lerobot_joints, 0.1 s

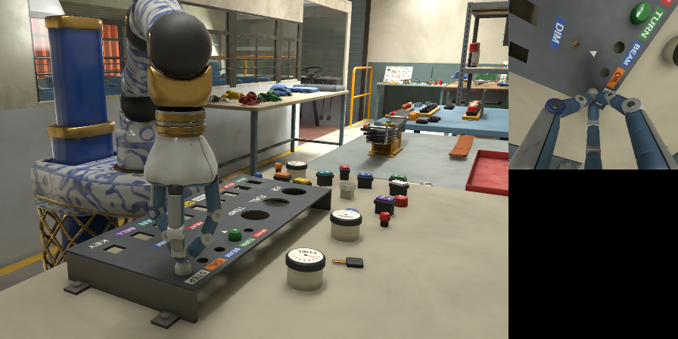R joints 43 56 -1 48 0 77 -40, 512 -428 83, 0 -1 -100, 100 -6 0, 8, tips 0 -10 147, 11 7 147, -10 6 147. Torso joints 495. Base. Camera 847 -855 322, -46 85 -24, 88 48 1
{"j1.pos": 42.9, "j2.pos": 55.8, "j3.pos": -1.0, "j4.pos": 47.6, "j5.pos": 0.3, "j6.pos": 76.5, "j7.pos": -40.3, "grip.pos": 6, "thumb_x.pos": 0.0, "thumb_y.pos": -10.5, "thumb_z.pos": 146.6, "index_x.pos": 11.3, "index_y.pos": 6.8, "index_z.pos": 146.5, "middle_x.pos": -10.4, "middle_y.pos": 6.2, "middle_z.pos": 146.6, "t1.pos": 495.1, "forward.pos": 0.0, "left.pos": 0.0, "turn_left.pos": 0.0}

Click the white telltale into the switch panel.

{"j1.pos": 42.9, "j2.pos": 55.9, "j3.pos": -0.9, "j4.pos": 47.7, "j5.pos": 0.3, "j6.pos": 76.3, "j7.pos": -40.3, "grip.pos": 0, "thumb_x.pos": 0.0, "thumb_y.pos": -6.5, "thumb_z.pos": 144.6, "index_x.pos": 7.3, "index_y.pos": 3.8, "index_z.pos": 144.0, "middle_x.pos": -5.5, "middle_y.pos": 3.2, "middle_z.pos": 144.1, "t1.pos": 495.1, "forward.pos": 0.0, "left.pos": 0.0, "turn_left.pos": 0.0}
